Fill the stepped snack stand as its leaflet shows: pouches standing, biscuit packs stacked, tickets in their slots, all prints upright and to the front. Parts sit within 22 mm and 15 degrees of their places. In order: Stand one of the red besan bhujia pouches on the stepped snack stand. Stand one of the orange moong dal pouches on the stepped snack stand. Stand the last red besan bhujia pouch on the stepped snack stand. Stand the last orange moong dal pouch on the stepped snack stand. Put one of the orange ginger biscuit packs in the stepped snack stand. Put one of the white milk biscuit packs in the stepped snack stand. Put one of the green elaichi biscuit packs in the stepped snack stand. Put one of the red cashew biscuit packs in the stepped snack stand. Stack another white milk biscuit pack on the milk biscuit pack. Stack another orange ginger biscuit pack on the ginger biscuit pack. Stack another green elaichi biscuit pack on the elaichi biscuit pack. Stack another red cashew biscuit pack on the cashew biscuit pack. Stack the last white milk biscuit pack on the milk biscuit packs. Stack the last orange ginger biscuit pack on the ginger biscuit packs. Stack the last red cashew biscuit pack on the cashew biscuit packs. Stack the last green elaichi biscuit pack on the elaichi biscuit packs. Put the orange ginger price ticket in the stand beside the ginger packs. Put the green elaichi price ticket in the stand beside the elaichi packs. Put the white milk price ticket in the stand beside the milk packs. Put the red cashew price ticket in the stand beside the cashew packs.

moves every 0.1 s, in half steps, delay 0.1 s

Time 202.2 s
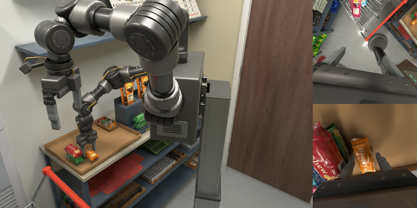C527 R401729558500600500566500576064e441626589 L437585408500600500521500598110e496521385

hold
hold
hold
hold
R500498500
R500486500
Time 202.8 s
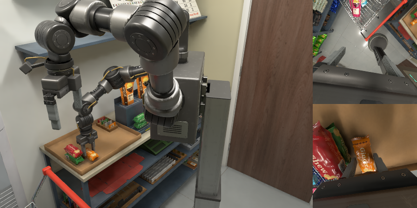C527 R401729558500600500566500575049e441626589 L437585408500600500521500598110e496521385

R500468500
R500450500
R500438500
R501444502
R502456499
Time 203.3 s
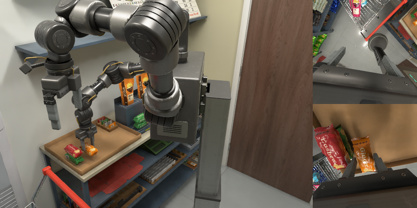C527 R401717558500600500566500575049e440618594 L437585408500600500521500598110e496521385

R502476499
hold
hold
hold
R509486510500498500500e503482518
